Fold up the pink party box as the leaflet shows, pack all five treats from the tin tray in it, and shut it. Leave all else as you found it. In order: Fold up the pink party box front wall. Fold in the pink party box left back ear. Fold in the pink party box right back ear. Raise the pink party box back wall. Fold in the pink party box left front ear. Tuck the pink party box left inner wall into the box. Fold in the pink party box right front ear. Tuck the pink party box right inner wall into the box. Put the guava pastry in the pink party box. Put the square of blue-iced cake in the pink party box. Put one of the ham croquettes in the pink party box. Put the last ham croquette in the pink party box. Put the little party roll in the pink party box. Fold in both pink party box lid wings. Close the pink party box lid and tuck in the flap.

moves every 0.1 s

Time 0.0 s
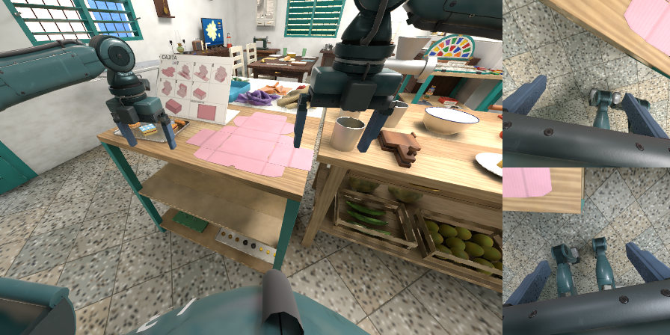C540 R539546321500600499599500489110e602503283 L432566352500600500599500489110e389523291

hold
B501501499
B503505497
B507510494
B511515491
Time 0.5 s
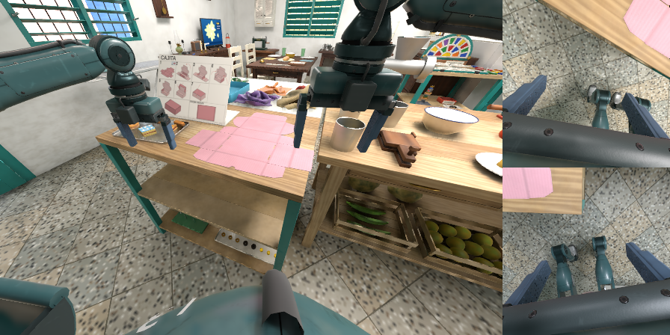C540 R539546321500600499599500489110e602503283 L432566352500600500599500489110e389523291

B514520488
B517524485
B519527483
B522530481
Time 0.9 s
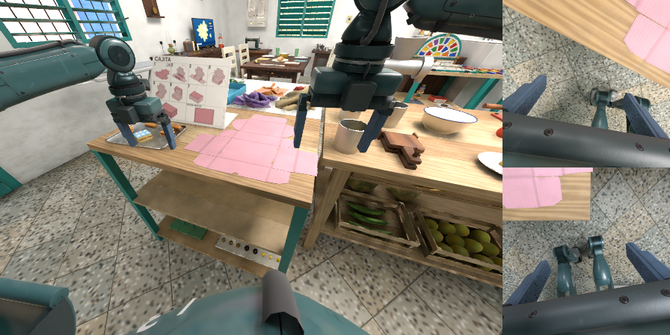C540 R539546321500600499599500489110e602503283 L432566352500600500599500489110e389523291

B524533480
B525535479
B525536478
B526536478
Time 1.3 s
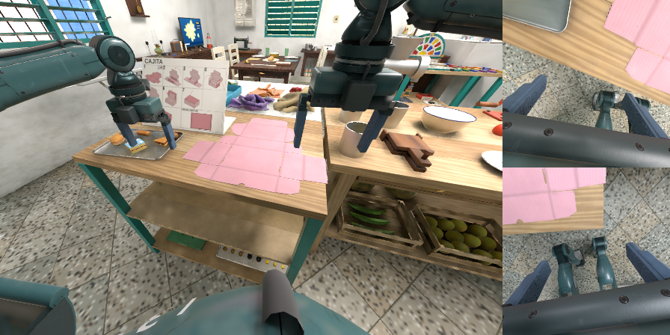C540 R539546321500600499599500489110e602503283 L432566352500600500599500489110e389523291

B526536478
B525535478
B524533479
B522531481
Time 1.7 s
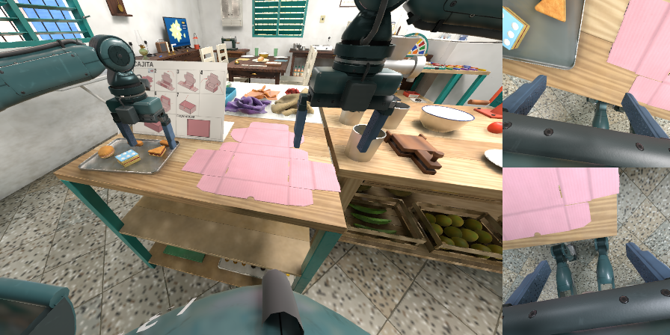C540 R539546321500600499599500489110e602503283 L432566352500600500599500489110e389523291

B520528482
B518525484
B515521487
B512517490
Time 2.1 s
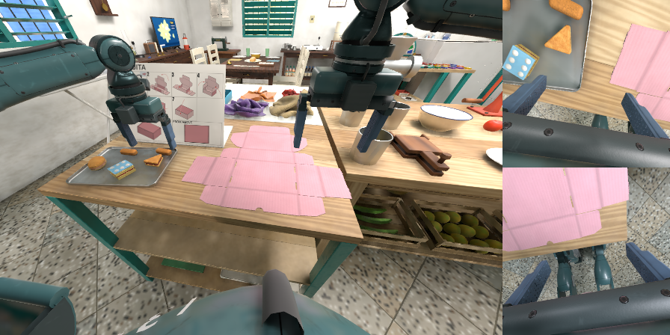C540 R539546321500600499599500489110e602503283 L432566352500600500599500489110e389522291

B508512493
B505507496
hold
hold
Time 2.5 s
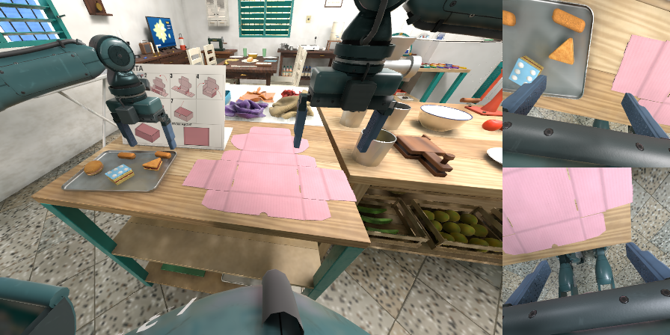C540 R539546321500600499599500489110e602503283 L432566352500600500599500489110e389522291

hold
hold
hold
R500515516501500500470 L521504490500514500480
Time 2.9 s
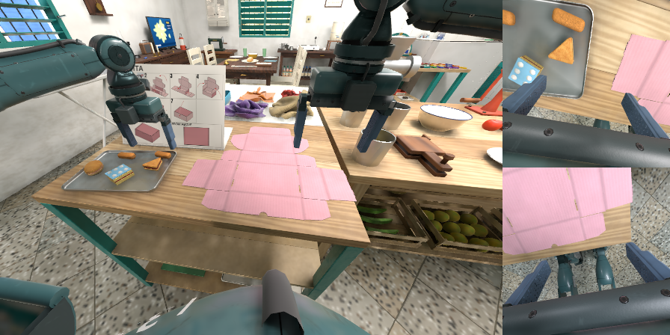C540 R539546321500600500599500489110e602503283 L432566352500600500599500487110e389523291

R500531533503500500500 L542508480501529500500
R501539540503500499500 L551510477501535501500
R500537539503499499500 L551509477500535501500e515496514
R499536538504499500500 L550508477500534500500e518494515
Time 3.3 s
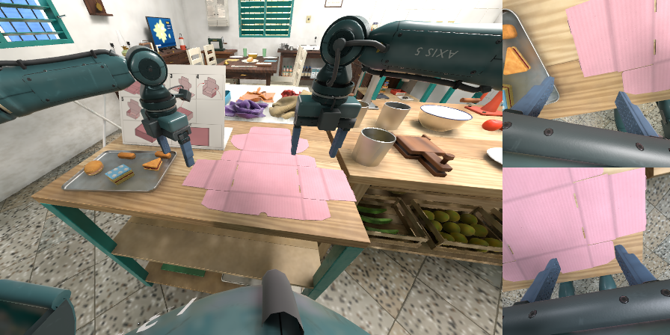C540 R538562338500600503599500490080e598510290 L454570342499600501579501439090e393522296

R500537538504500500500 L550509477500534500500
R500537538504500499500 L550509477500534500500
R500534537 L550509477501534500500
R500521523502500500500 L550509477501533500500e531497519
